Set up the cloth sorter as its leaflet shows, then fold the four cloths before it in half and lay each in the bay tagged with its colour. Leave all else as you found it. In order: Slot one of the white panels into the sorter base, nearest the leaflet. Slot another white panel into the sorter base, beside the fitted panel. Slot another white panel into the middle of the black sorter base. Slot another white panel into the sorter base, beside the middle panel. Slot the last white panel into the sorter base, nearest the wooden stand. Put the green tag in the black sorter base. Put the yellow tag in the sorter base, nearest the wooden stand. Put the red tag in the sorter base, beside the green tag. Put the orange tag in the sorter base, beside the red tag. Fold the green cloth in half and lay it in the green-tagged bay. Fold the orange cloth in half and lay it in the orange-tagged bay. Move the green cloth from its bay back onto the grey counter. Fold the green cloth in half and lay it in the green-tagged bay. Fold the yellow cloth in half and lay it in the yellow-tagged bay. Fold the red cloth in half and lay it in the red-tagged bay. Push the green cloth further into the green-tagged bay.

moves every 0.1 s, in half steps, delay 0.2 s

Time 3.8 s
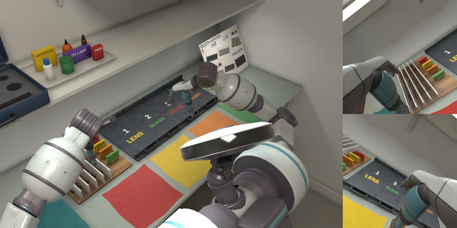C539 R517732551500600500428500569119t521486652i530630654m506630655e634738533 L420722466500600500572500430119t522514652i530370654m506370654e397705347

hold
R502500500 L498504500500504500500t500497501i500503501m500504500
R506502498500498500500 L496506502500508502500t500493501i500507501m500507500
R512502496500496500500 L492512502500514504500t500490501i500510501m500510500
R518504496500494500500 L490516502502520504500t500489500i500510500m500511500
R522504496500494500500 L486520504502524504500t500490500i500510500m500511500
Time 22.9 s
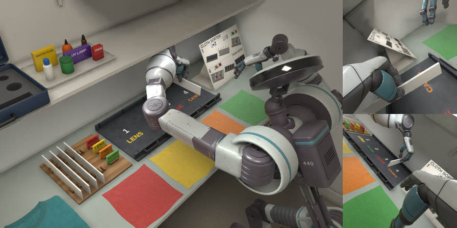C539 R616739630500600500407500536119t521486652i530630654m506630655e725754595 L521753646500600500434500424000t522452653i531432655m506431654e492715518

L506502502t504477491
L514504504
L524506506
L530506508502500500500
L538510510
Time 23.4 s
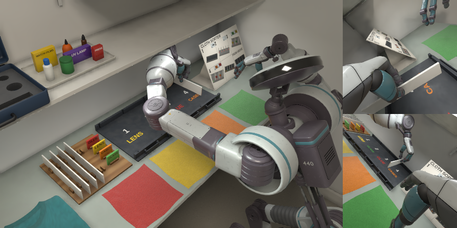C539 R616739630500600500407500536119t521486652i530630654m506630655e725754595 L523753647500600500434500425000t522452653i531432655m506431654e493715519

L544512512502500498500
L548514514502500498500
L546512514
L546510516502502500500e518502514
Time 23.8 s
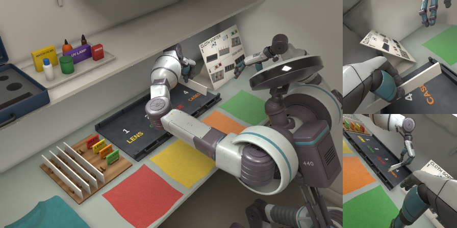C539 R616739630500600500407500536119t521486652i530630654m506630655e725754595 L531756649501600501434501424000t522452653i531432655m506431654e495717521

L546508520502502498500e522500518
L542508524502500498500e524498520
L538506528e526486524
L532504530e526474524
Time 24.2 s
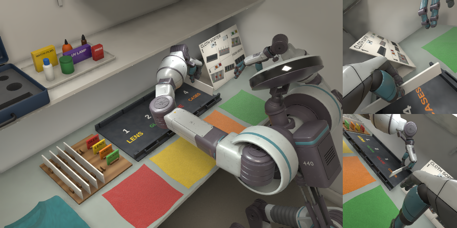C539 R616739630500600500407500536119t521486652i530630654m506630655e725754595 L541758653501600502434503425000t522452653i531432655m506431654e499718525

L526502526e524468524
L520502520e518474516
L512500514e512480510
L506500508
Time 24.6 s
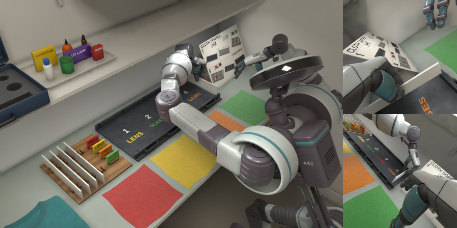C539 R616739630500600500407500536119t521486652i530630654m506630655e725754595 L547759659501600502434503425000t522452653i531432655m506431654e505714530

hold
hold
hold
L502502498
L502506496502502502500
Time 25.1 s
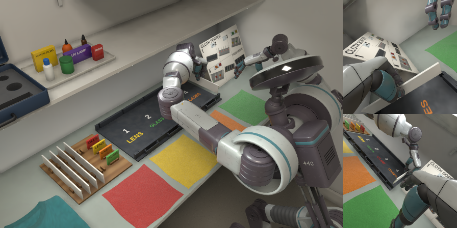C539 R616739630500600500407500536119t521486652i530630654m506630655e725754595 L548759661501600503434503425000t522452653i531432655m506431654e507711532

L500508498
L500508500
L500510500
L500510500
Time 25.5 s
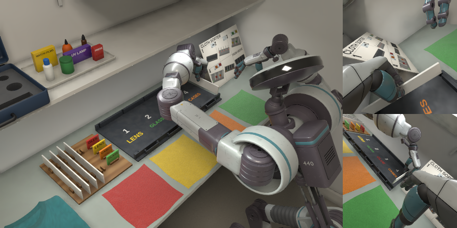C539 R616739630500600500407500536119t521486652i530630654m506630655e725754595 L548760660501600504433503425000t522452653i531432655m506431654e506712532

L500510500
L500510500
L500508500
hold
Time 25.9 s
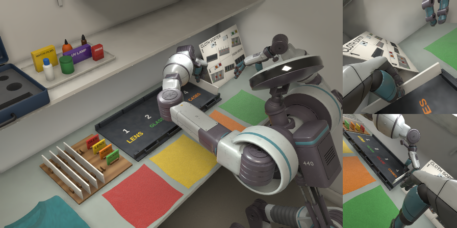C539 R616739630500600500407500536119t521486652i530630654m506630655e725754595 L548762661501600504433503425000t522452653i531432655m506431654e506713532

hold
hold
L500504500
L500510500
L500514500
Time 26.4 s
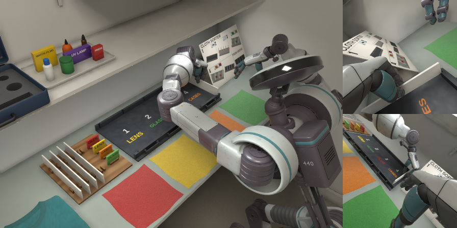C539 R616739630500600500407500536119t521486652i530630654m506630655e725754595 L548763661501600504433503425000t522452653i531432655m506431654e506714532

L500514500
L500512500
L500510500
L500508500
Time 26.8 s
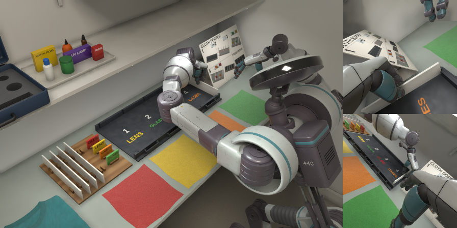C539 R616739630500600500407500536119t521486652i530630654m506630655e725754595 L548766661501600504433503425000t522452653i531432655m506431654e506716532

L500506500
hold
hold
L500504500
